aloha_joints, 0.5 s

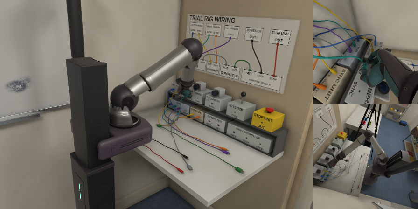R joints 17 57 45 90 -52 -1 -57, 683 216 161, 71 -4 -70, 2 100 -4, 5, tips 19 32 107, 19 59 108, 7 45 63, -10 44 56, -22 42 51. Torso joints 723. Base. Camera -447 -806 683, 60 71 -36, 77 -64 4
[0.301, 1.001, 0.792, 1.566, -0.904, -0.011, -1.003, 0.05, 0.019, 0.032, 0.107, 0.019, 0.059, 0.108, 0.007, 0.045, 0.063, -0.010, 0.044, 0.056, -0.022, 0.042, 0.051, 0.723, 0.000, 0.000, 0.000]

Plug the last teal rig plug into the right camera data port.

[0.474, 1.214, 1.103, 1.497, -1.018, 0.212, -1.212, 0.00, 0.020, 0.056, 0.091, 0.023, 0.037, 0.092, 0.007, 0.045, 0.063, -0.010, 0.043, 0.055, -0.022, 0.042, 0.051, 0.723, 0.000, 0.000, 0.000]
